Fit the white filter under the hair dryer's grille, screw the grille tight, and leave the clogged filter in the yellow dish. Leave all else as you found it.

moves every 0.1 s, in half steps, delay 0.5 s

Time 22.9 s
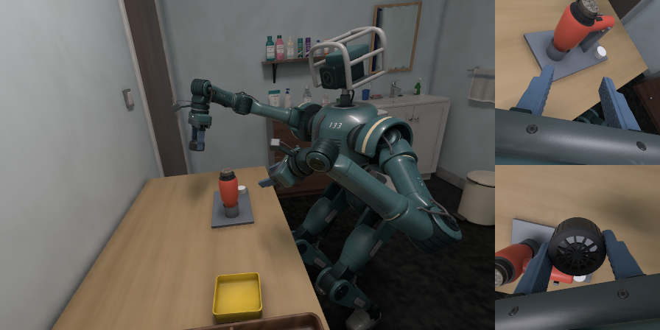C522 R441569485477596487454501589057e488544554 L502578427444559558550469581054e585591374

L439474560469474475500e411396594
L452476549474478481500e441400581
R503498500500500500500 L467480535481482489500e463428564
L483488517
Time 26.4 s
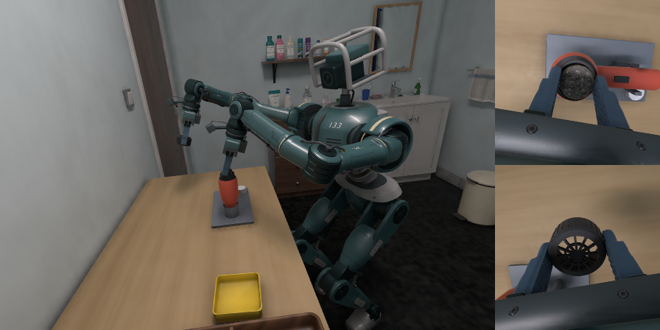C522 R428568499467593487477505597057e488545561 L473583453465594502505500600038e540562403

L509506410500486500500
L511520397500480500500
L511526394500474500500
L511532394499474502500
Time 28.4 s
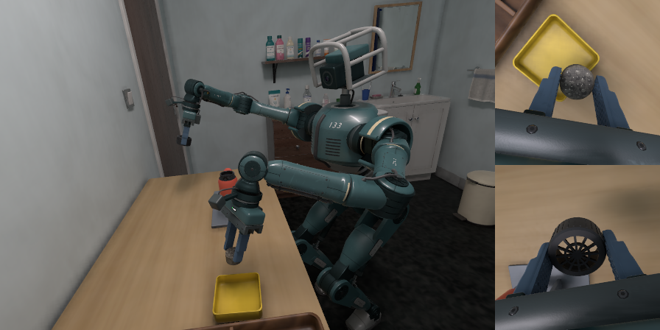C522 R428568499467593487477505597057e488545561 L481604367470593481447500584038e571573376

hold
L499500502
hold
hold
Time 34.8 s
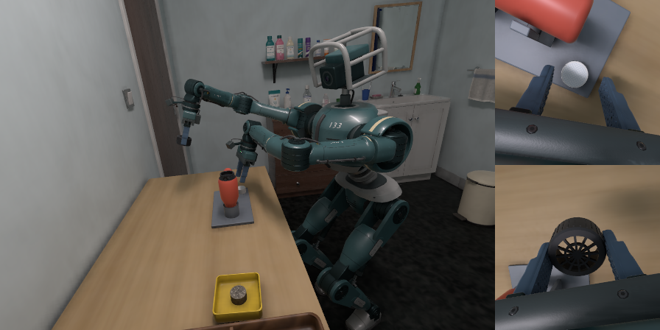C522 R428568499467593487477505597057e488545561 L481612493467594490469500595054e529566430

hold
hold
L500500500500500500495
hold
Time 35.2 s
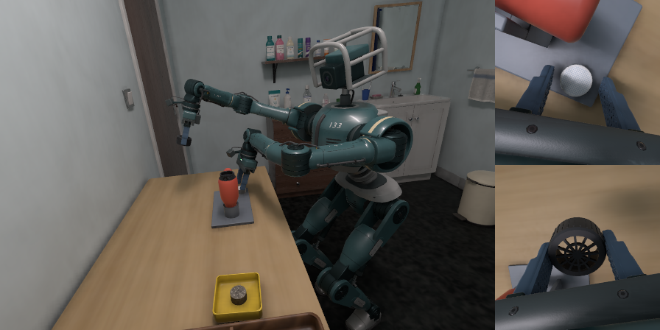C522 R428569499467593487477505597057e488545561 L480620493468594490469500595054e529570430

L500500500500500500495
hold
L500500500500500500495
hold
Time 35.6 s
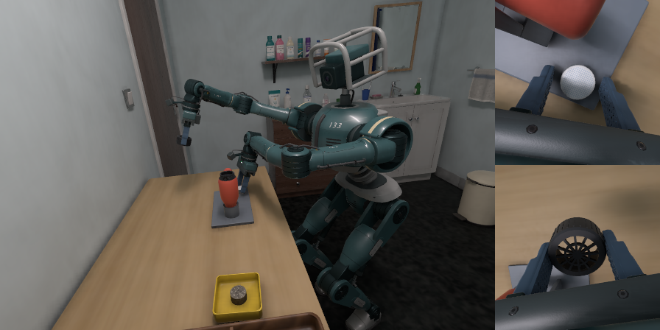C522 R428568499467593487477505597057e488545561 L480622493468594490469500595052e529571430

L500500500500500500495
hold
L499496502500500500495
L499474502500502500504
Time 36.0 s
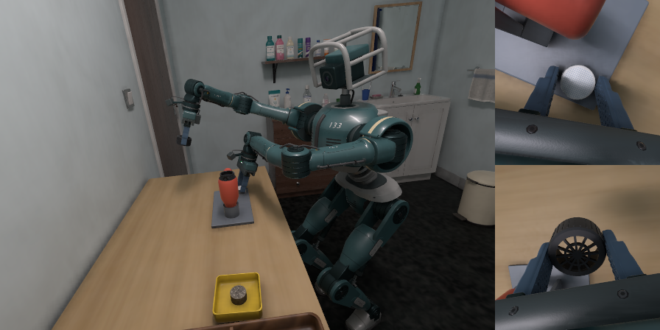C522 R428568499467593487477505597057e488545561 L480622493468594490469500595040e529571430

L500448500500504500500
L504418495500508500500
L507400488500512500500
L512392477500516500500
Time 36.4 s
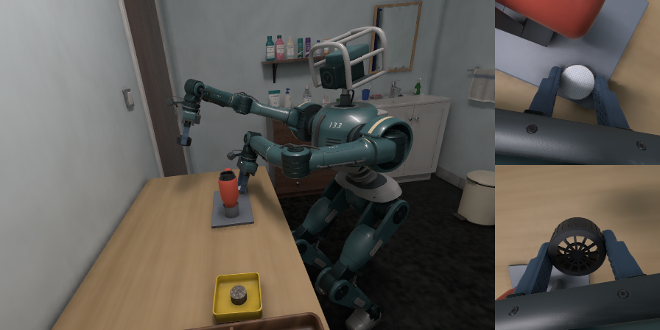C522 R428568499467593487477505597057e488545561 L480622493468594490469500595038e529571430

L520398463500516500500
L530414442500516500500
L533428425498514499500
L523438411498514499500
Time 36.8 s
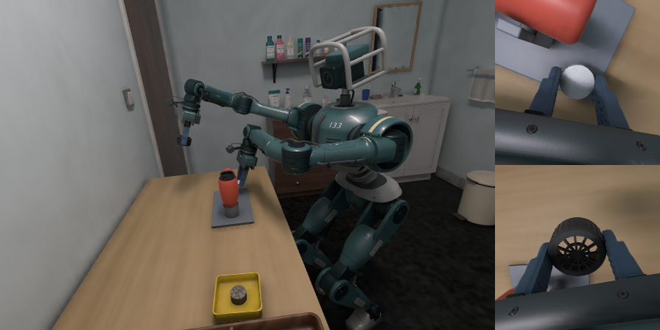C522 R427569499467593487477505597057e488545561 L481609492467594491473500596038e530563428

L507442409501514498500
L479446410501514498500
L455450415500514500500
L443462426497516500500
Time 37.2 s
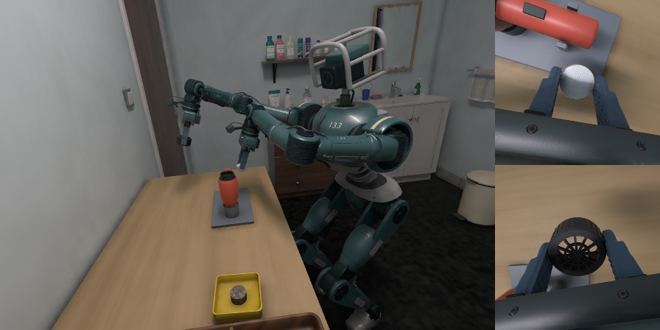C522 R428569499467593487477505597057e488545561 L486590483466594495484500599038e535555416

L443476436499516502500
L457504456500512500500
L476524475500508500500
L490524490
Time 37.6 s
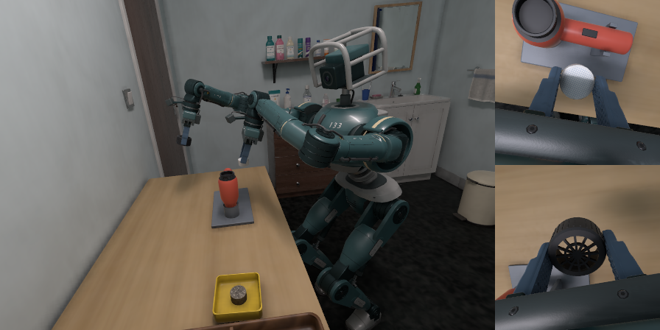C522 R428568499467593487477505597057e488545561 L485578465466594499494500600038e542552404

hold
hold
hold
L499502502
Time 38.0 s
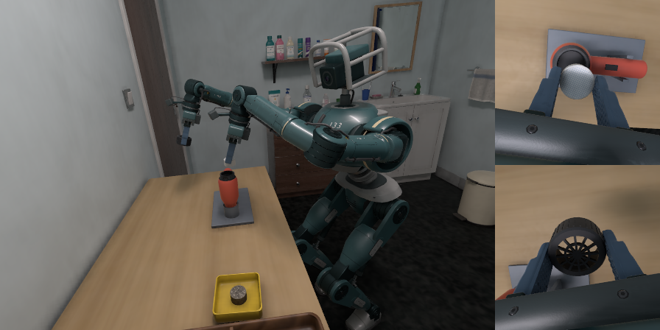C522 R428568499467593487477505597057e488545561 L476574454466594501504500600038e543552403

L496506502
L493510502
L494510501
L494510501
L497510500
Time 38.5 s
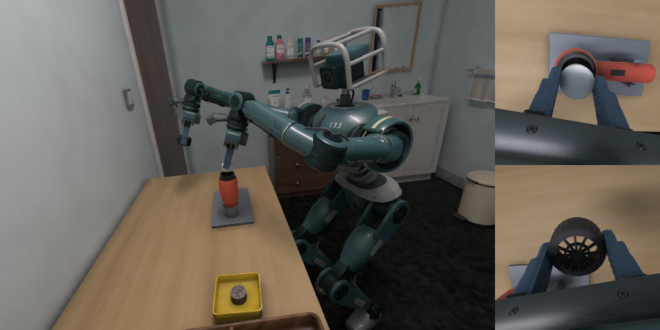C522 R428568499467593487477505597057e488545561 L474577452466594502505500600038e543554402

L497512500
L500512500
L500512500
L500512500
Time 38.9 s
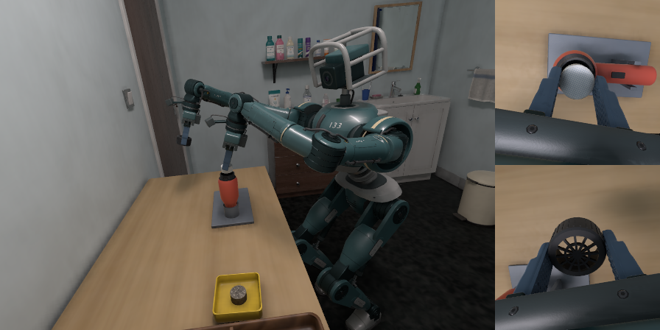C522 R428569499467593487477505597057e488545561 L473579453466594502505500600038e542555402

L500512500
L500510500
L500506500
hold
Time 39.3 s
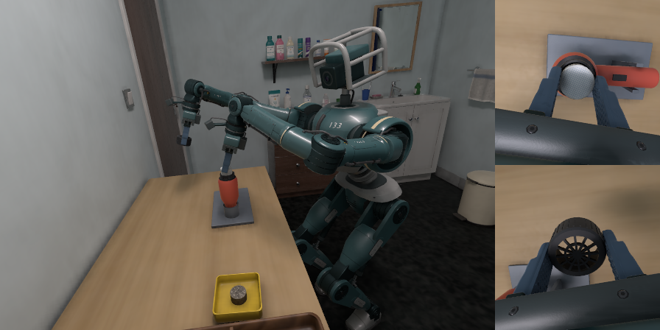C522 R428569499467593487477505597057e488545561 L473581453466594502505500600038e542556402

hold
R514502481502494497500 L500502500500500500516
R531504461505486494500 L500500500
R549506437507476490500 L501482498
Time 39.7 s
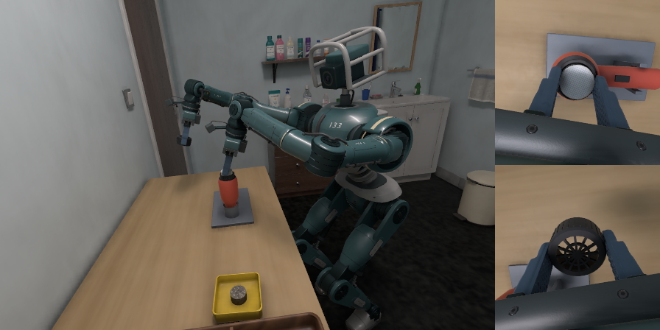C522 R428568499467593487477505597057e488545561 L473583453466594502505500600038e542557402

R562508426509472487500 L510464497
R569510416512468487500 L535456493
R570510415512468487500 L562462486501498498500
R570510415511466488500 L587468479501496498500
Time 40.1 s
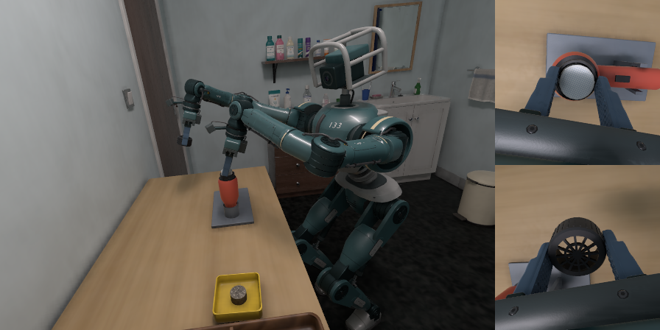C522 R430569495469594487473504596057e488545559 L473583453466594502505500600052e542557402

R570508415509466487500 L601476477501494496500e553474447
R570508415511468485500 L608482478499492494500e561468448
R569508416512468487500 L609486476499492494500e569462449
R567508418511468488500 L608490478501494496500e569472454
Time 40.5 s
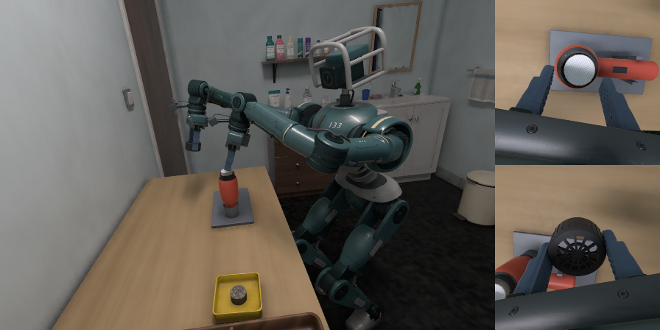C522 R442570481479597489456501590057e488544550 L477577452466594502505500600054e543554401

R565508421511470488500 L605492478501494496500
R554506436507476490500 L587494482501496496500
R537504456505482494500 L562496486501498496500
R518502479502490497500 L534498495
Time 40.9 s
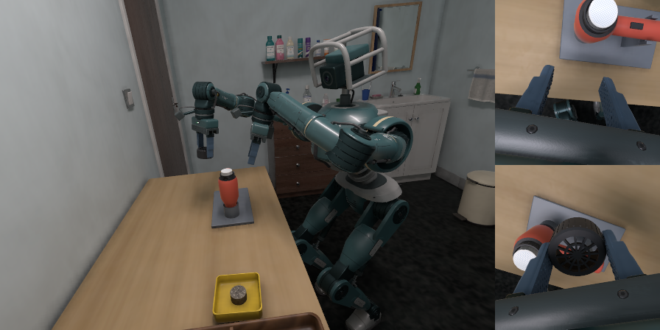C522 R457572464491599493436499577057e490543534 L498572447468595500501500600054e554550391

hold
R500500500
hold
R502500501
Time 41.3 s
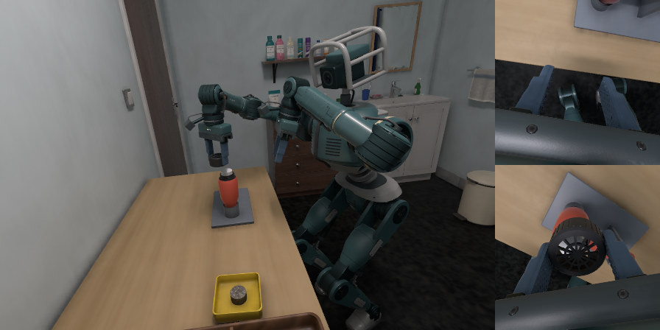C522 R470574448499600499421500561057e498543514 L519570442470595499497500600054e568546381

R506510509
R513520519500498500500
R515526523
R515528521500498497500
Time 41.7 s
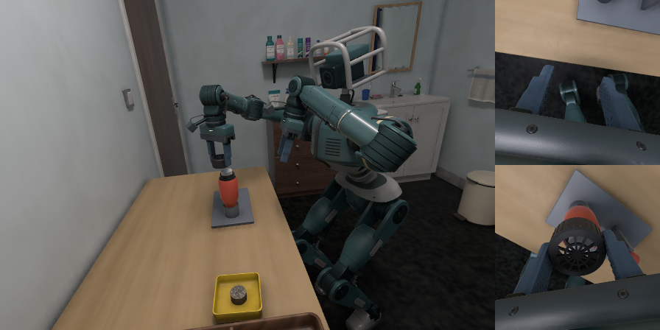C522 R471574447500600500420500560057e499543513 L520571442470595499497500600054e569546381

R509530511
R504528505
R500518500
hold
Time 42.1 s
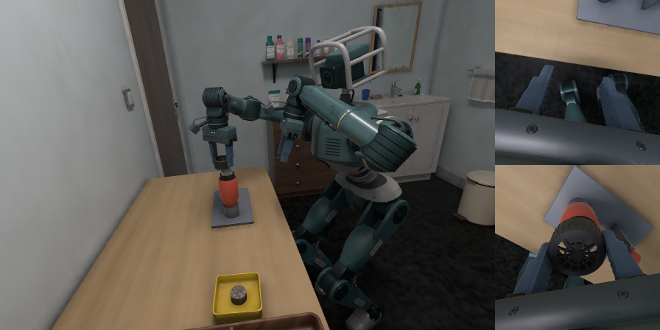C522 R473577450499600500420500559057e495545519 L520571442470596499497500600054e569546381

hold
hold
R500502500
R500506500
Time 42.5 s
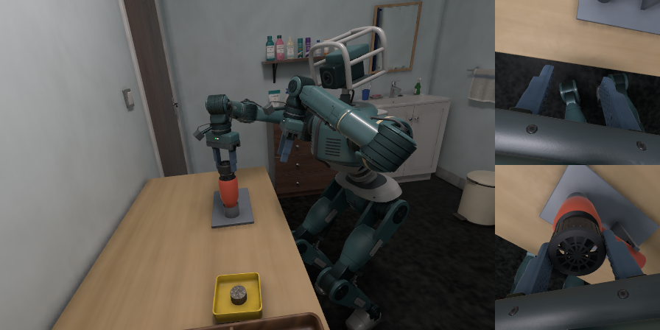C522 R474582452501600500419501559057e493548522 L520571442470596499497500600054e569546381

R500510500502500501500
R500512500
R500512500
R500510500
R500508500
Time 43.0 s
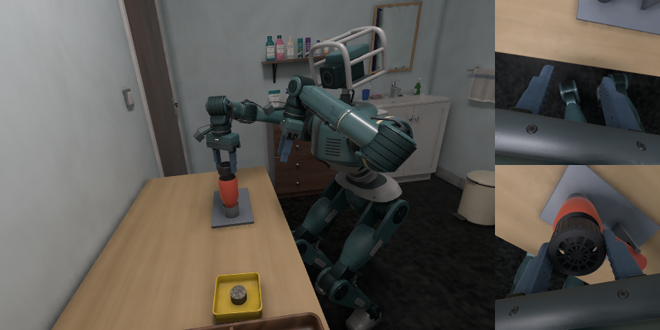C522 R474583452501600500419501559057e492548522 L520571442470596499497500600054e569546381

R500506500
R500504500
hold
hold
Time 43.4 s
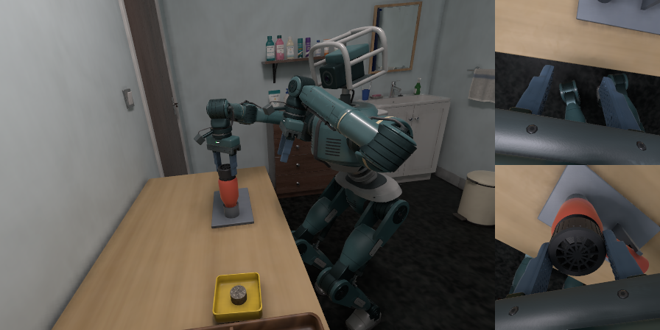C522 R474585452500600500419500559057e492549522 L520571442470596499497500600054e569546381

R500504500500544500500
R500504500499588502500
R501504498499610502500
R500504497500612500500
R500504497500612500500
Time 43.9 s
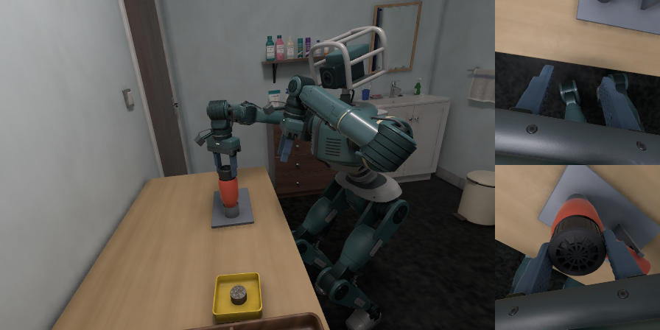C522 R474586452500600500419500559057e492550522 L520571442470596499497500600054e569546381

R498504499500612500500
R498504499500614500500
R498504499500614500500
R500504497499614502500e503488500
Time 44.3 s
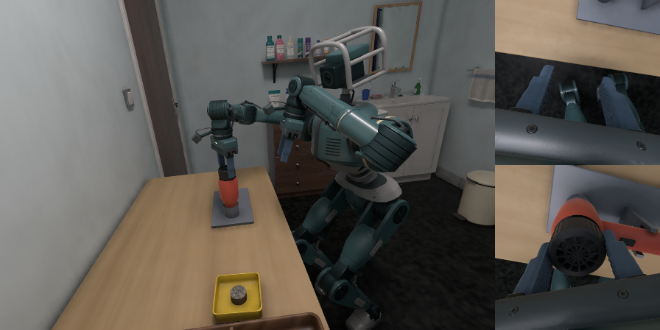C522 R474586452500600500465500594057e492549522 L520571442470596499497500600054e569546381

R498504499499612502500
R497504498500612500500
R497504498500614500500
R498504499499614502500
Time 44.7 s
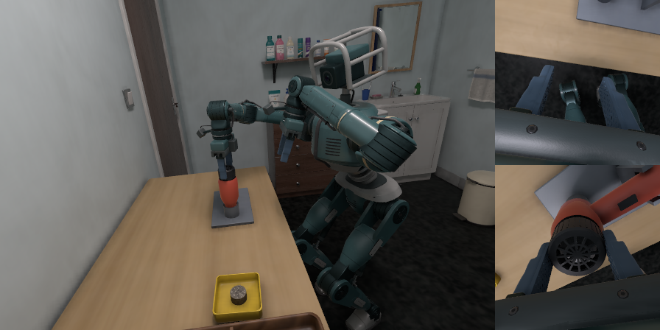C522 R474586452500600500543500590057e492548522 L520571442470596499497500600054e569546381

R498504499499612502500
R497504500499612502500
R496504499499612502500
R497504500499614502500
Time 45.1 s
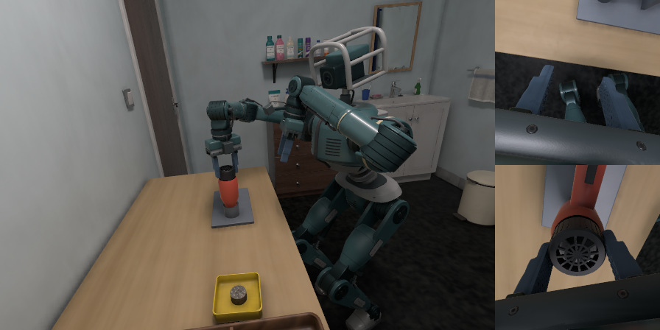C522 R474586451501600500594499533057e493546522 L520571442470596499497500600054e569546381

R497504500502614501500
R497504500502614501500
R497504500500612503500e506484502
R499504502499614502500
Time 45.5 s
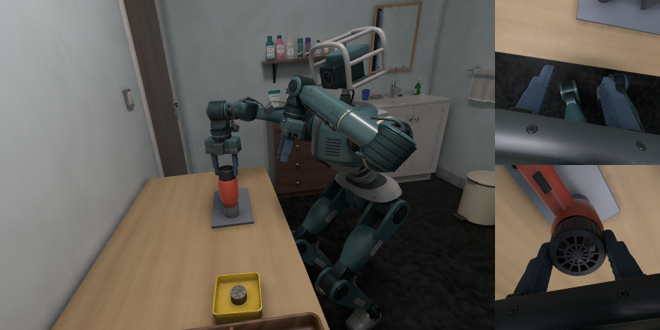C522 R474586452500600500590500456057e493545523 L520571442470595499497500600054e569546381

R499504502500614500500
R499502502500612500500
R499502502500612500500
R500502500500614500500
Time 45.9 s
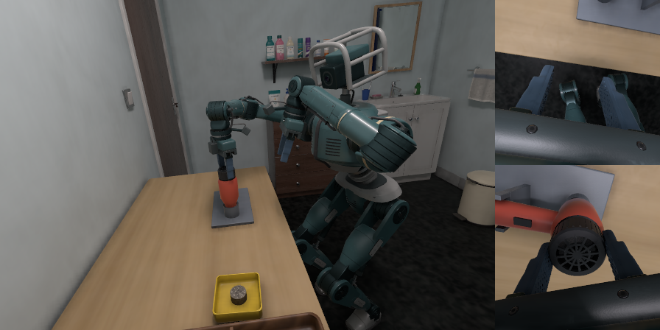C522 R474586452501600500532500405057e494543523 L520571442470596499497500600054e569546381

R500502500500612500500
R500502500500612500500
R500502500499604502510
R500502500499568502509
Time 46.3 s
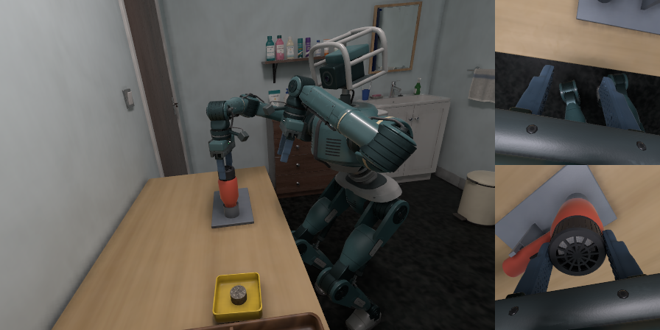C522 R474587452500600500454500411057e495540524 L520571442470596499497500600054e569546381

hold
R500500500500504500500
R500500500500492500500
R500500500500454500500
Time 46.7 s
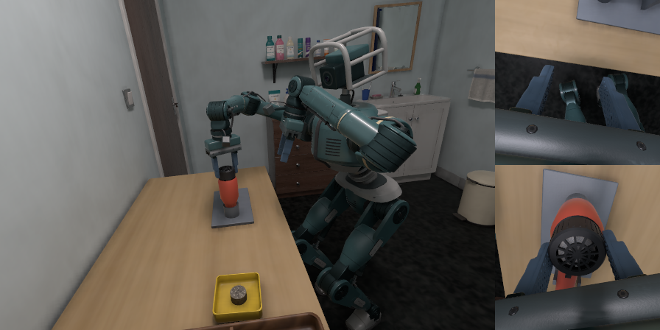C522 R474587452500600500404500471057e496538523 L520571442470596499497500600054e569546381

R500500500500412500500
R498500499500388500500
R498500499502384501500
R498502499502384501500
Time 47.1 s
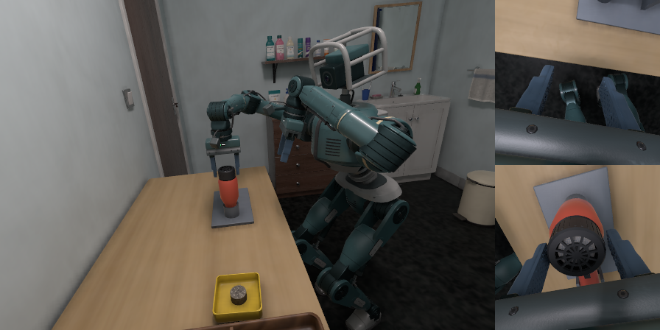C522 R474587452500600500400500491066e496538524 L520571442470596499497500600054e569546381

R501500498501386498500
R500500500501384498500
R501500498500384500500
R500500500500384500500
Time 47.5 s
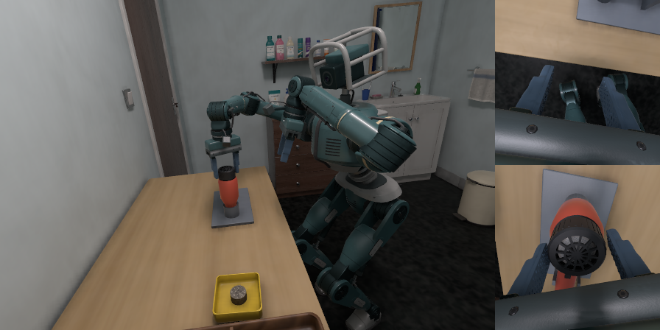C522 R474587452500600500418500443066e495540524 L520571442470596499497500600054e569546381

R500500500500384500500
R500502500500384500500
R500502500500384500500
R500500500502384501500
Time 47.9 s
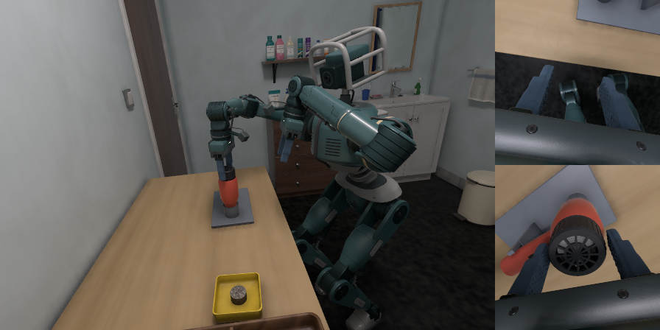C522 R474587452500600500497500400066e494543523 L520571442470596499497500600054e569546381

R500500500502386501500
R501500498500386500500
R500500500501392498500
R500500500500430500500
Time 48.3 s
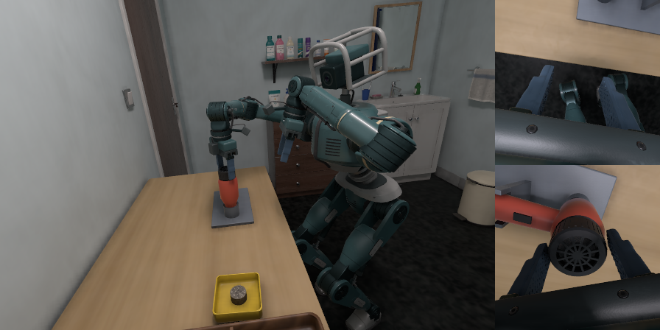C522 R474587452500600500564500423066e493545523 L520571442470596499497500600054e569546381

R500500500500472500500
hold
R500500500500500500460
R500500500500500500460
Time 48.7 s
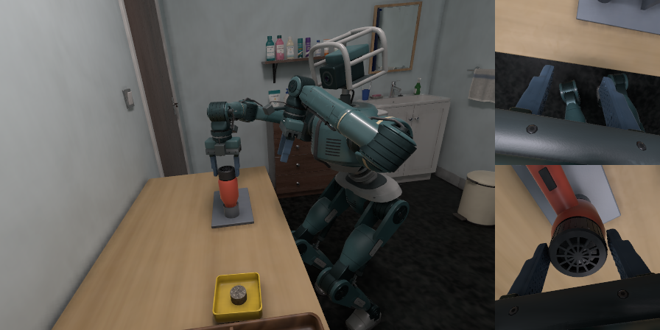C522 R474587451500600500600500504066e492547523 L520571442470596499497500600054e569546381

R500500500500500500460
R500500500500500500490
R500500500500508500490
R500500500500546500490e503490502
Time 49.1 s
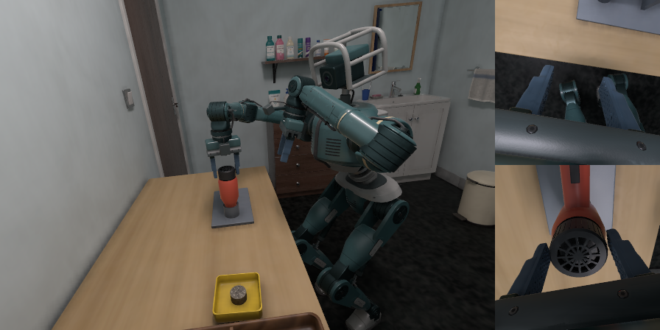C522 R474587452500600500597500525065e492547523 L520571442470596499497500600054e569546381

R500500500500588500500
R500500500500610500500
R500500500500614500500
R500500500499616502500
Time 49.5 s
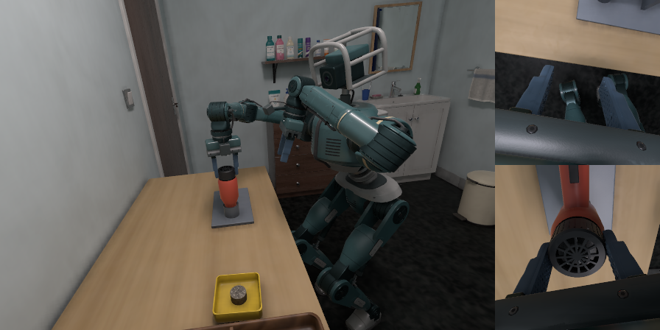C522 R474587452500600500597500525057e492547523 L520571442470596499497500600054e569546381

R500500500499616502500
R500500500499616502500
R498500499499616502500
R498500499499616502500
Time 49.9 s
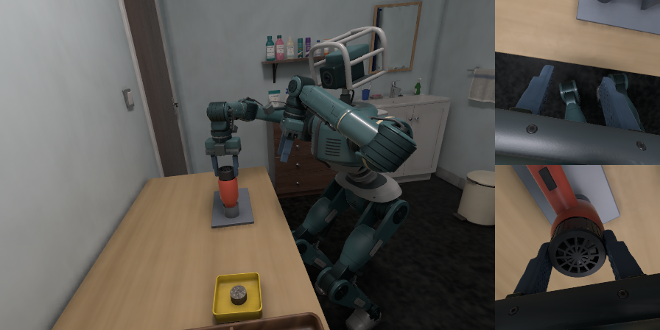C522 R474587452500600500597500474057e493545523 L520571442470596499497500600054e569546381

R498500499499616502500
R500500500499616502500
R500500500499616502500e506482502
R498500499499616502500
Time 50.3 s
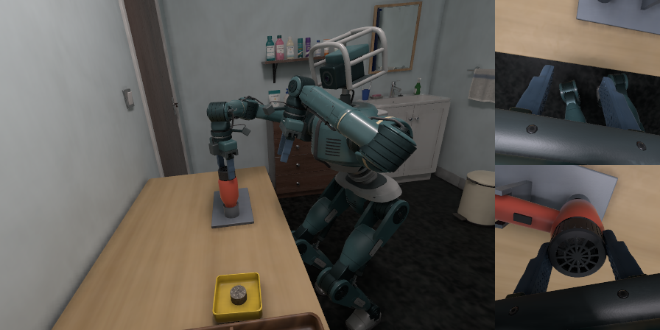C522 R474587452500600500547500412057e493544523 L520571442470596499497500600054e569546381

R498500499499616502500
R498500499499616502500
R498500499499608502500
R498500499499570502500
